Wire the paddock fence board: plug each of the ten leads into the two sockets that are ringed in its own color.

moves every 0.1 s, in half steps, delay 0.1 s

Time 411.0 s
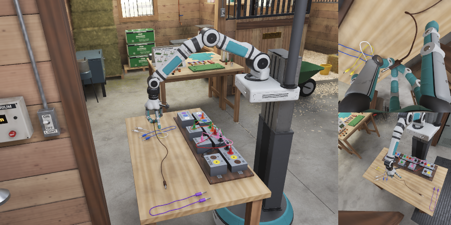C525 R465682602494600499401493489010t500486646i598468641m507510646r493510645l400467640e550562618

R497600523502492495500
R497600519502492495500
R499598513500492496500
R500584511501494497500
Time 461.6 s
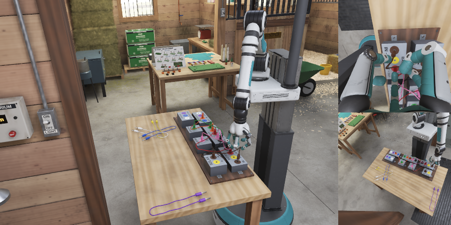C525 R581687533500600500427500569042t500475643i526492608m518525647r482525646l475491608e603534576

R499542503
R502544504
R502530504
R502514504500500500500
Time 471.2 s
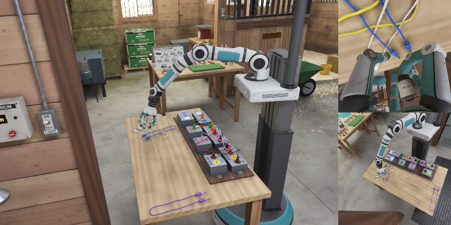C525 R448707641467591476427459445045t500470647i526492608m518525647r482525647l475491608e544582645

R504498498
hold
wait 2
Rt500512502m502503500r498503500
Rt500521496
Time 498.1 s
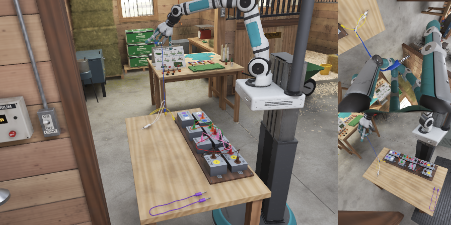C525 R475570675443577528466447578010t500486645i600468640m507510645r493510645l400468640e603512614

R471498443498488501500
R473498442500488500500
R477498442501488502500
R483496440501488502500
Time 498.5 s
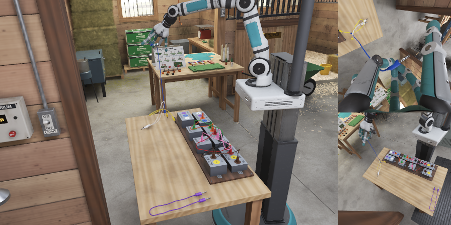C525 R467570661440577522459447574010t500486645i600468640m507510645r493510645l400468640e600513612

R488494438500488500500
R492496436498488501500
R494496437498488501500
R494496437500488500500
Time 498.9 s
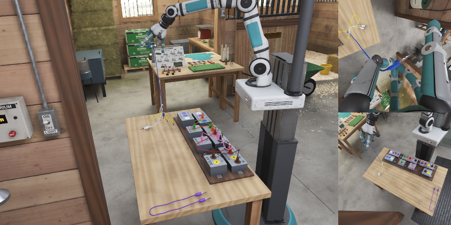C525 R464569648438577517454447571010t500486645i600468640m507510645r493510645l400468640e601512610

R494494437500488500500
R494494437500488500500t499531475m494474482r507474482
R494494437500488500500
R494494437498488501500
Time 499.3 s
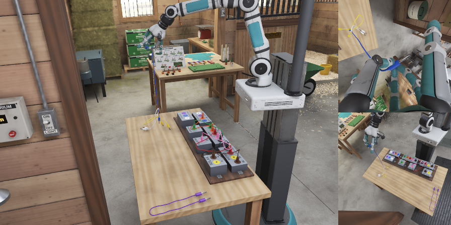C525 R462568634437577512448447566010t500486645i600468640m507510645r493510645l400468640e602512607

R495490439499488503500
R498484440501490502500
R501474443500490504500
R502462449499490507500
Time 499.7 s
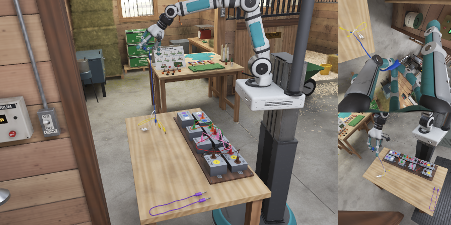C525 R461567620435576507443446562010t500486645i600468640m507510645r493510645l400468640e603512605

R504454455500490509500
R505450461500492509500
R504444474500496511500
R503436488500498511500
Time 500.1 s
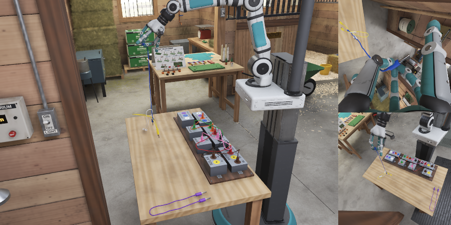C525 R461556608430571502442442558010t500486645i600468640m507510645r493510645l400468640e607511604

R505438496500498511500
R504442498500498511500
R503452501500500511500
R504462500
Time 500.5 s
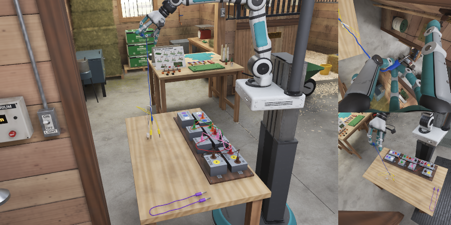C525 R461545606425566501446438557010t500486645i600468640m507510645r493510645l400468640e609510604

R504472500500500504500
R503478501500500504500
R503488503
hold
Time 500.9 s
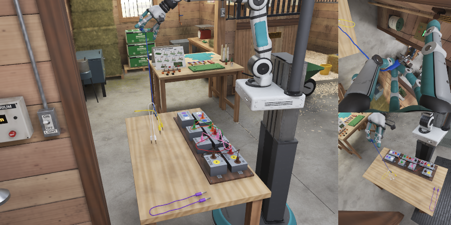C525 R461538606422563501449436557010t500486645i600468640m507510645r493510645l400468640e611510603

hold
hold
hold
hold
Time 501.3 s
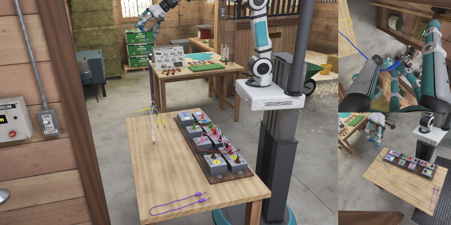C525 R461538606422563501449436557010t500486645i600468640m507510645r493510645l400468640e611510603

R504498505m495474482r506474482
hold
R503496503
hold
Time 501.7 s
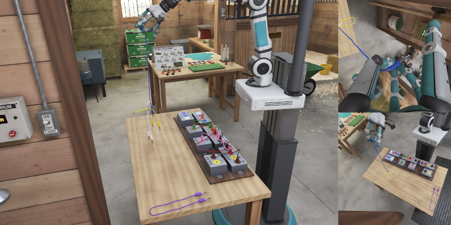C525 R461538606422563501449436557010t500486645i600468640m507510645r492510645l400468640e611510603

hold
R503498503
hold
hold
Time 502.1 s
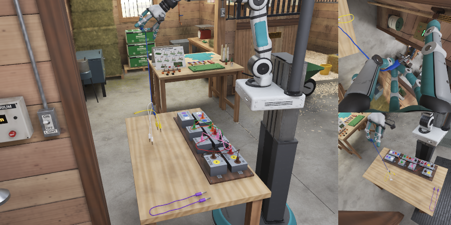C525 R461538606422563501449436557010t500486645i600468640m507510645r492510645l400468640e611510603

hold
hold
hold
hold
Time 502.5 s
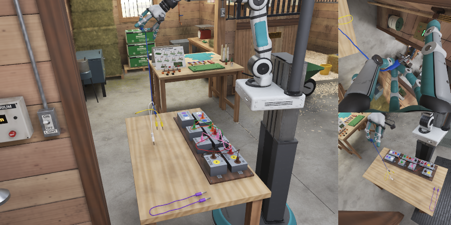C525 R461538606422563501449436557010t500486645i600468640m507510645r492510645l400468640e611510603

Rm496474483r506474483
hold
hold
Rt499532474
